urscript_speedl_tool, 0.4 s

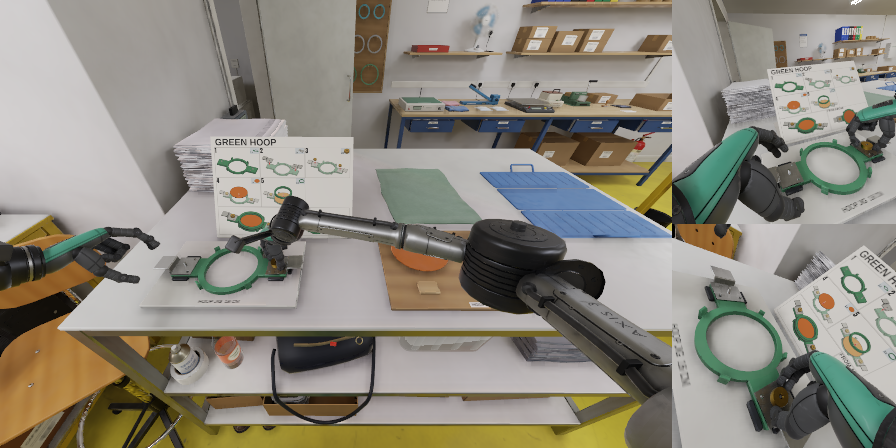R -153 453 420, 0 100 0, -57 0 82, 30, tips 15 25 123, 24 70 125, 6 70 124, -10 40 62, -21 40 56. L -412 373 348, 57 79 22, 1 26 -97, 66, tips 15 -6 124, 24 -87 125, 6 -87 126, -10 -41 66, -21 -39 60. Base. Head 0 38. Camera 496, 0 62 78, 100 0 0

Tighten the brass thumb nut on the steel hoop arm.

speedl(in_tool([0.000, 0.000, 0.000, 0.00, 0.00, 0.00]), a=5) # right
rq_move(141) # right
set_thumb([0.000, -0.017, 0.002]) # right
set_index([0.000, 0.011, 0.001]) # right
set_middle([0.000, 0.006, 0.001]) # right
set_ring([0.000, 0.000, 0.007]) # right
set_little([-0.001, -0.001, 0.005]) # right
speedl(in_tool([0.000, 0.000, 0.000, 0.00, 0.00, 0.00]), a=5) # left
rq_move(80) # left
set_thumb([0.000, 0.000, 0.000]) # left
set_index([0.000, 0.000, 0.000]) # left
set_middle([0.000, 0.000, 0.000]) # left
set_ring([0.000, 0.000, 0.000]) # left
set_little([0.000, 0.000, 0.000]) # left
set_base([0.000, 0.000, 0.000])
set_head([0.00, 0.00])
